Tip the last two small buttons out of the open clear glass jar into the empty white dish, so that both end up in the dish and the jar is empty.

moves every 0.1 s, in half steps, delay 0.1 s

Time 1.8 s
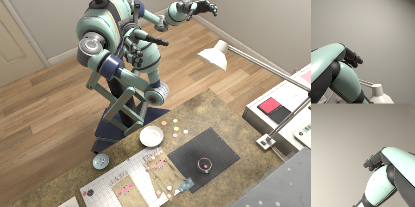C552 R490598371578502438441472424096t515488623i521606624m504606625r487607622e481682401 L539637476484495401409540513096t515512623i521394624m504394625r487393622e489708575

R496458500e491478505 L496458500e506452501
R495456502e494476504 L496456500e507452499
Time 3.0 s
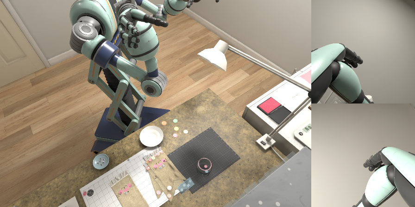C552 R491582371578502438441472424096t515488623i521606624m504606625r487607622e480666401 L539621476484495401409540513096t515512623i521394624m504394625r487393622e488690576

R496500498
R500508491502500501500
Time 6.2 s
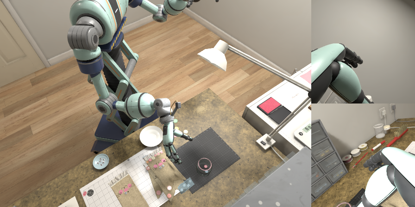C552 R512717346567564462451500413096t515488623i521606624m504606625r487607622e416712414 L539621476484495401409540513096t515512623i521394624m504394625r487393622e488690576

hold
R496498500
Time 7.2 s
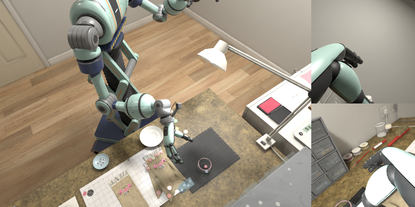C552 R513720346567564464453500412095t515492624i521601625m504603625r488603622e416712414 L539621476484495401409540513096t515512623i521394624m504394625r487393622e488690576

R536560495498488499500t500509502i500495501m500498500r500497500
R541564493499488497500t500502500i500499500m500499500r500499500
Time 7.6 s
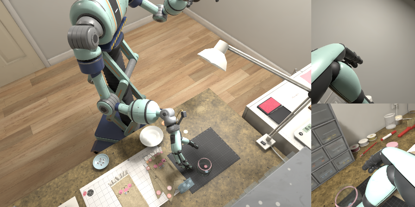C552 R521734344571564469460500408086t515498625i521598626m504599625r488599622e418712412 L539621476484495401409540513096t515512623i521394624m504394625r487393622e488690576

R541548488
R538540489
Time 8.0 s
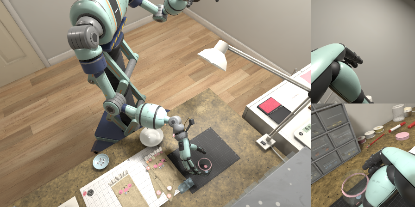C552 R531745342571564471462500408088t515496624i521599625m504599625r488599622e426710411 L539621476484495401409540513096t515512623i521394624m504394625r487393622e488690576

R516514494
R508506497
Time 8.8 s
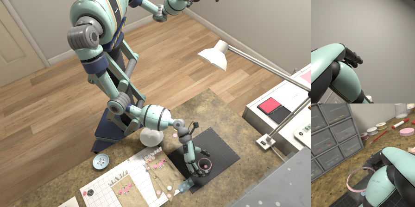C552 R534748340571564471462500408086t515497624i521598625m504598625r488599622e432708410 L539621476484495401409540513096t515512623i521394624m504394625r487393622e488690576

Rt500506500i500495500m500495500r500495500
Rt500506500i500495500m500495500r500495500
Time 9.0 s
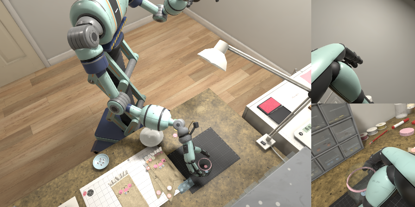C552 R534748340571564471462500408078t515501624i521594625m504594625r488595622e432708410 L539621476484495401409540513096t515512623i521394624m504394625r487393622e488690576

Rt500506500i500495500m500495500r500495500
Rt500506500i500495500m500501500r500495500
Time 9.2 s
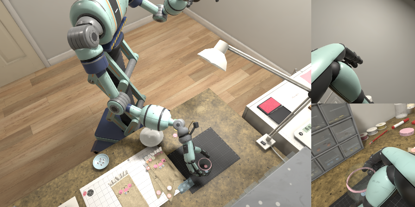C552 R534748340571564471462500408072t515505624i521591625m504591625r488592622e432708410 L539621476484495401409540513096t515512623i521394624m504394625r487393622e488690576

Rt500505500i500495500r500495500
Rt500505500i500499500r500495500
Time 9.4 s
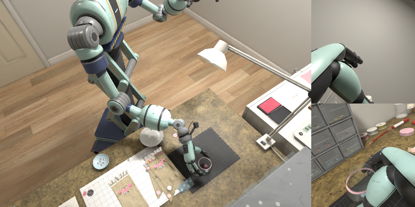C552 R534748340571564471462500408069t515507624i521589625m504592625r488589622e432708410 L539621476484495401409540513096t515512623i521394624m504394625r487393622e488690576

Rt500510500i500495500m500495500
Rt501521499i500488500m500491500r500497500
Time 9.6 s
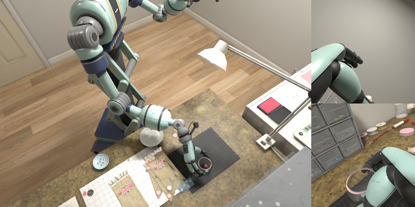C552 R534748340571564471462500408068t515508624i521589625m504593625r488587622e432708410 L539621476484495401409540513096t515512623i521394624m504394625r487393622e488690576

Rt501529496i499482499m500489499r500496500
Rm500492499r500495500
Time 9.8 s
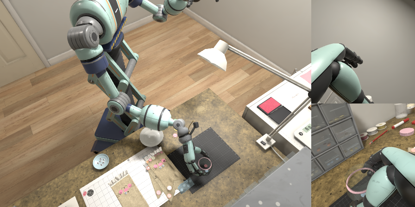C552 R534748340571564471462500408064t516510625i521588625m504590625r487587622e432708410 L539621476484495401409540513096t515512623i521394624m504394625r487393622e488690576

R496492500t501529495i499481499m500490499
R496480500
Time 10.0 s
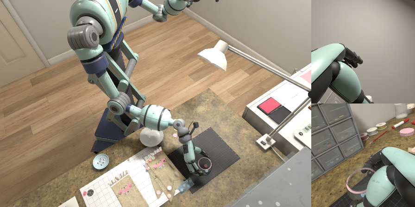C552 R534748340571564471462500408064t516510625i521588625m504590625r487587622e432708410 L539621476484495401409540513096t515512623i521394624m504394625r487393622e488690576

R490458502498498504500
R479438508496492509500r501495500
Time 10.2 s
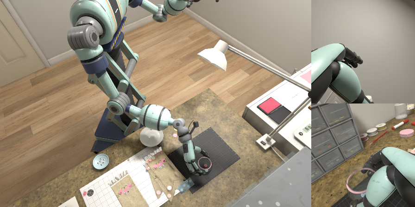C552 R534746340571564471462500408064t516510625i521587625m504590625r487587622e432708410 L539621476484495401409540513096t515512623i521394624m504394625r487393622e488690576

R465432514492488516500
R456438519489484524500
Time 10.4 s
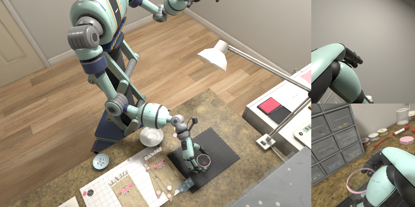C552 R530737342568568472467495406064t516510625i521587625m504589625r487586622e426709408 L539621476484495401409540513096t515512623i521394624m504394625r487393622e488690576

R450452523488482525500
R444462525485480526500
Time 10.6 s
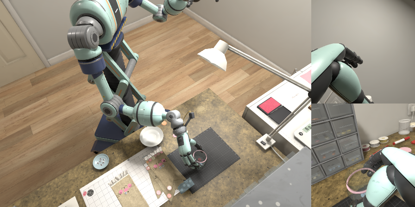C552 R527733344564572473473489404064t516510625i521587625m504589625r487586622e424709407 L539621476484495401409540513096t515512623i521394624m504394625r487393622e488690576

R439472527485480526500
R435478529487482527500
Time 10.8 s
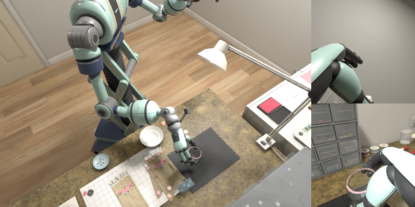C552 R519729348557578474484480403064t516510625i521587625m504589625r487586622e413709404 L539621476484495401409540513096t515512623i521394624m504394625r487393622e488690576

R432484532487482527500
R429490533485480526500
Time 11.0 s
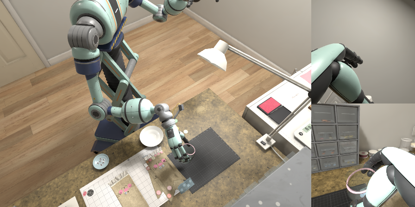C552 R512727351551582474493474404064t516510625i521587625m504589625r487586622e406708402 L539621476484495401409540513096t515512623i521394624m504394625r487393622e488690576

R427494534485480526500e446484475
R426498536487482527500e447480475
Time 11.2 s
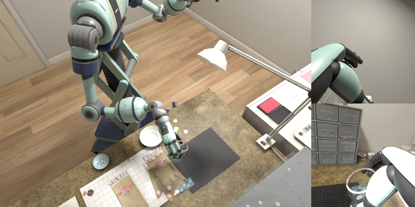C552 R504727355544586473503469405064t516510625i521587625m504589625r487586622e397706400 L539621476484495401409540513096t515512623i521394624m504394625r487393622e488690576

R426502536487482527500
R427506534485482526500
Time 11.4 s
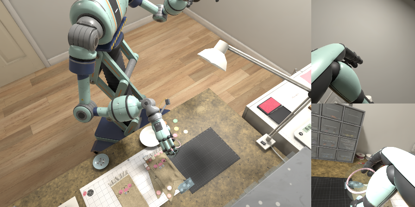C552 R496727359537588472514465407064t516510625i521587625m504589625r487586622e389703398 L539621476484495401409540513096t515512623i521394624m504394625r487393622e488690576

R427508534485482526500t500529495m501491499
R428510537485482526500
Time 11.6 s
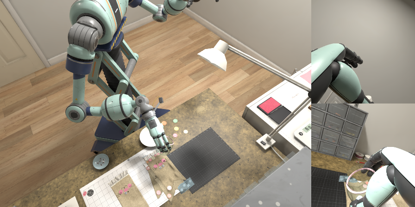C552 R487728363530590469524462411064t516510625i521587625m504589625r487586622e381700396 L539621476484495401409540513096t515512623i521394624m504394625r487393622e488690576

R430514536486482525500
R431516534485482526500
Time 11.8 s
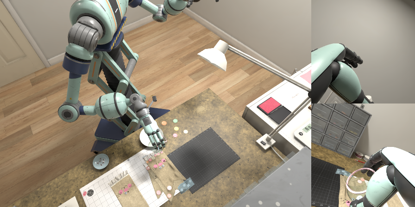C552 R482729366525591467531460414064t516510625i521587625m504589625r487586622e378698396 L539621476484495401409540513096t515512623i521394624m504394625r487393622e488690576

R435518531485482526500
R437520530485482526500 L496498500
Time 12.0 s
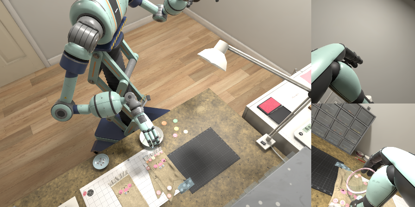C552 R474731369519591464541459419064t516510625i521587625m504589625r487586622e371694394 L539621476484495401409540513096t515512623i521394624m504394625r487393622e488690576

R444520529485484526500
R456518523489486524500
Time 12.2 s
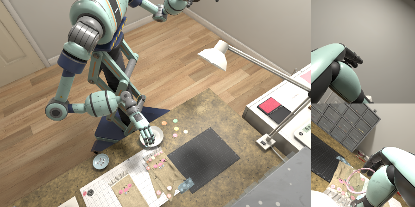C552 R467734372512591460551459424064t516510625i521587625m504589625r487586622e366690393 L539621476484495401409540513096t515512623i521394624m504394625r487393622e488690576

R468514516492488518500
R478508510494492513500
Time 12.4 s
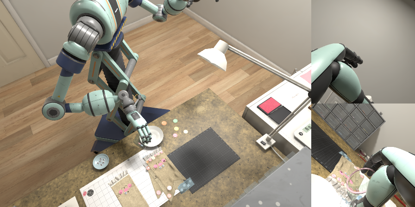C552 R463736375507590456559461430064t516510625i521587625m504589625r487586622e363687392 L539621476484495401409540513096t515512623i521394624m504394625r487393622e488690576

R486504507497496507500t499529495
hold
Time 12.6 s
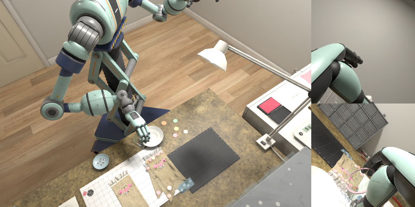C552 R461736375505589455562462431064t516510625i521587625m504589625r487586622e363686391 L539621476484495401409540513096t515512623i521394624m504394625r487393622e488690576

hold
hold
R498498499496498503500
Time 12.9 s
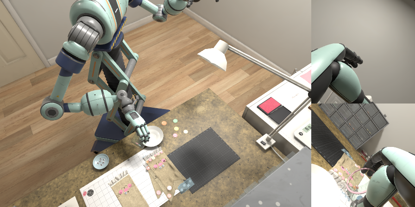C552 R461737375504589455562462431064t515510625i521587625m504589625r487586622e363686391 L539621476484495401409540513096t515512623i521394624m504394625r487393622e488690576

R500500500490496507500
R504506500485492513500
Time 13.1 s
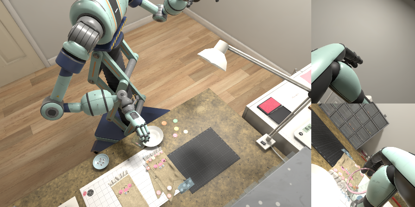C552 R461736375504588453563462433064t515510625i521587625m504589625r487586622e364687391 L539621476484495401409540513096t515512623i521394624m504394625r487393622e488690576

R506514501483488518500
R509520500481486522500
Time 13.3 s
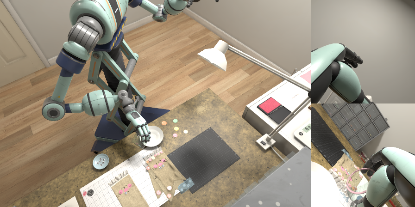C552 R462738375500585448568462438064t515510625i521587625m504589625r487586622e366688390 L539621476484495401409540513096t515512623i521394624m504394625r487393622e488690576

R508524502478486523500
R510524502478486523500
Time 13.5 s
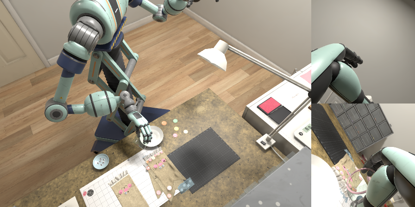C552 R463739375497582443573463443064t515510625i521587625m504589625r487586622e367688390 L539621476484495401409540513096t515512623i521394624m504394625r487393622e488690576

R509520504477486525500
R508510506477486525500
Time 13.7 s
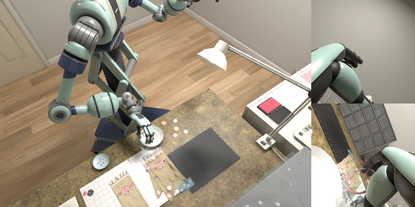C552 R464743374493575434581466452064t515510625i521587625m504589625r487586622e372691389 L539621476484495401409540513096t515512623i521394624m504394625r487393622e488690576

R507504508479486526500
R507500508479488526500
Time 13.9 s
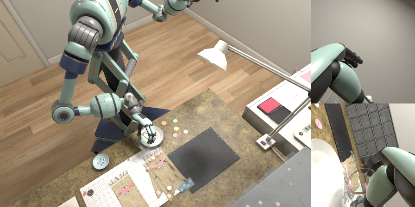C552 R465743375490570429585469457064t515510625i521587625m504589625r487586622e373692389 L539621476484495401409540513096t515512623i521394624m504394625r487393622e488690576

R507498508477488525500
R508498511477488525500
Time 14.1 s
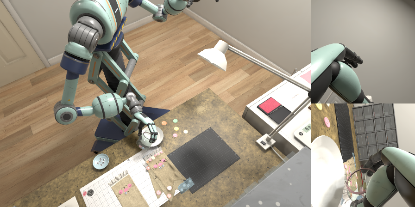C552 R466743375486561422591476465064t515510625i521587625m504589625r487586622e377694389 L539621476484495401409540513096t515512623i521394624m504394625r487393622e488690576

R508496511477490525500
R506496511477490525500
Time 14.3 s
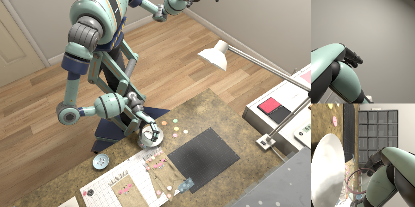C552 R467743376485552416594482472064t515510625i521587625m504589625r487586622e380695389 L539621476484495401409540513096t515512623i521394624m504394625r487393622e488690576

R506496511477490525500
R507498510479492526500
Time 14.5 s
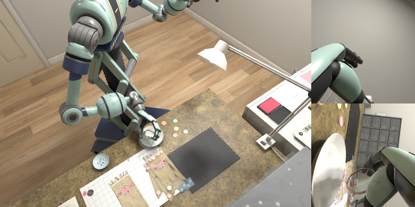C552 R468742377483543411597489477064t515510625i521587625m504589625r487586622e382697390 L539621476484495401409540513096t515512623i521394624m504394625r487393622e488690576

R507498510477492527500
R506500511477492527500
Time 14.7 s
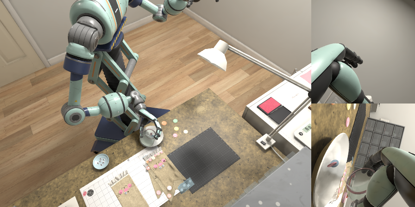C552 R469742378483537409598495480064t515510625i521587625m504589625r487586622e383697390 L539621476484495401409540513096t515512623i521394624m504394625r487393622e488690576

R505500513477492527500
R504500511477494525500
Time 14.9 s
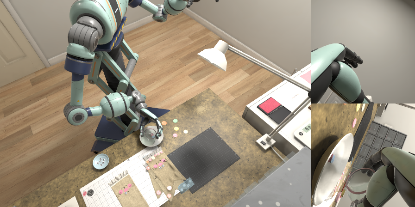C552 R470742379483526405598504483064t515510625i521587625m504589625r487586622e385699391 L539621476484495401409540513096t515512623i521394624m504394625r487393622e488690576

R502500510480494524500
R503498508484494521500
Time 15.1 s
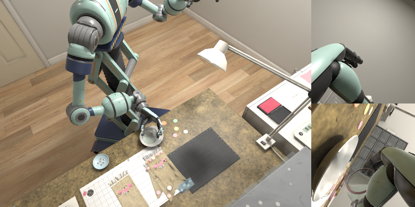C552 R470741380483516403598512485064t515510625i521587625m504589625r487586622e388700392 L539621476484495401409540513096t515512623i521394624m504394625r487393622e488690576

R501498507486496516500e531508499
R499498506490498511500
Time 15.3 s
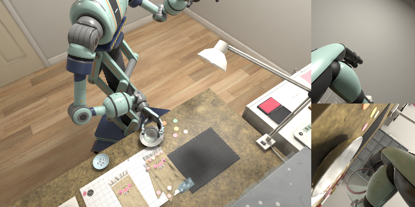C552 R471741381485507401597521486064t515510625i521587625m504589625r487586622e390701392 L539621476484495401409540513096t515512623i521394624m504394625r487393622e488690576

R499498502495500506500
R498498499
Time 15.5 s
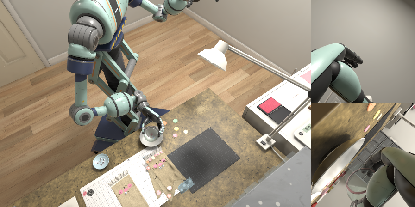C552 R471741381485504401596523486064t515510625i521587625m504589625r487586622e391700391 L539621476484495401409540513096t515512623i521394624m504394625r487393622e488690576

hold
hold
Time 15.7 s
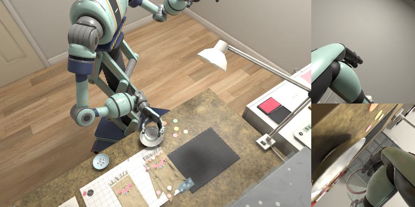C552 R471741381485503401596524486064t515510625i521587625m504589625r487586622e393700390 L539621476484495401409540513096t515512623i521394624m504394625r487393622e488690576

hold
hold
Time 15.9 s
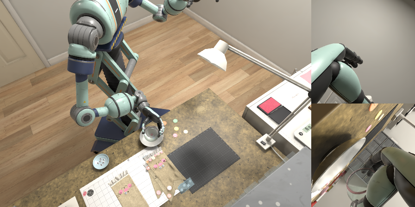C552 R471741381485503401596524486064t515510625i521587625m504589625r487586622e393700390 L539621476484495401409540513096t515512623i521394624m504394625r487393622e488690576

hold
hold
